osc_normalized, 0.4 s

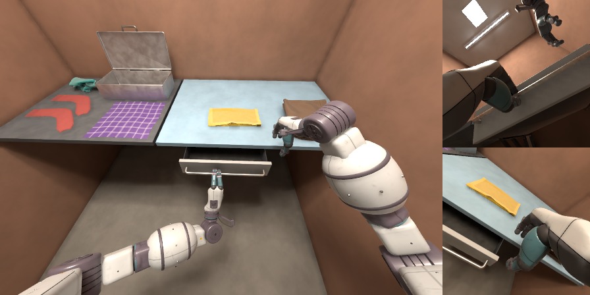R 641 -220 952, 6 0 -100, 100 6 6, 75, tips 21 10 153, 30 106 155, 6 106 154. L 593 37 764, 100 1 -4, -4 1 -100, 2, tips 20 -49 152, 25 -72 153, 6 -72 154. Base. Head 3 49. Camera 209 3 1406, 66 3 -75, 5 -100 0

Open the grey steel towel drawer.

[0.000, 0.000, 0.000, 0.000, 0.000, 0.000, -0.26, 0.000, 0.000, 0.000, 0.000, 0.000, 0.000, 0.000, 0.000, 0.000, -0.287, 0.004, 0.000, 0.000, 0.000, 0.000, 1.00, 0.000, 0.000, 0.000, 0.000, 0.000, 0.000, 0.000, 0.000, 0.000, 0.000, 0.000, 0.000, 0.000, 0.000]
